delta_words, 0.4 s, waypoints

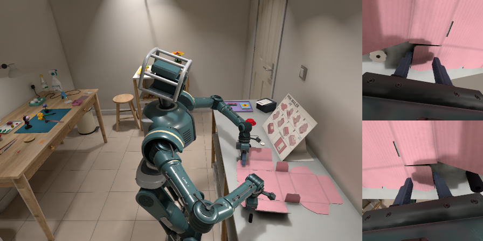R 276 910 778, 4 95 32, -14 33 -94, 45. L 322 912 1086, -6 94 -32, -14 -33 -93, 45. Base. Camera 935, -3 49 87, 100 5 0

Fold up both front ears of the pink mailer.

R right 3 up 33 away 24 tipaway 0 L left 4 up 33 near 24 tipaway 0 B500500500
